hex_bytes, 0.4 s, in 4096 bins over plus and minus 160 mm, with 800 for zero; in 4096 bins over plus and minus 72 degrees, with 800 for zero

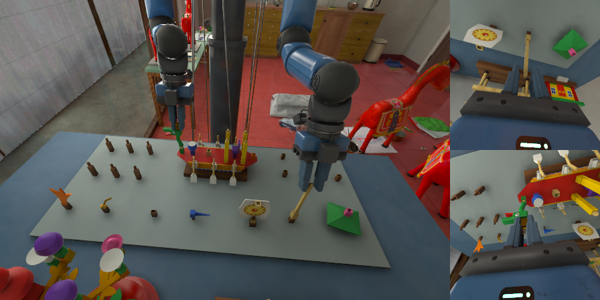R -128 373 493, -2 98 -20, 100 0 -7, 13. L 213 371 280, 1 94 -34, 100 0 3, 25. Base. Camera 560, 3 69 72, 100 -4 0

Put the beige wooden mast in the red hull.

81A7FE888800800800E8D81680083F800800800FF4800800800
